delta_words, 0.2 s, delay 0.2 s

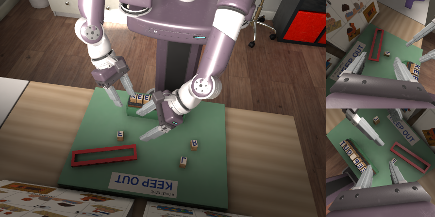R -93 584 464, 36 89 -27, -59 0 -81, 48. L -27 594 371, -71 70 -9, -17 -4 98, 78. Base. Camera 765, 4 81 59, 100 -5 0

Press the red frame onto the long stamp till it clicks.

R left 77 away 9 cw 11 L left 84 down 35 near 23 tipnear 2 cw 1 tipleft 1 B500500500
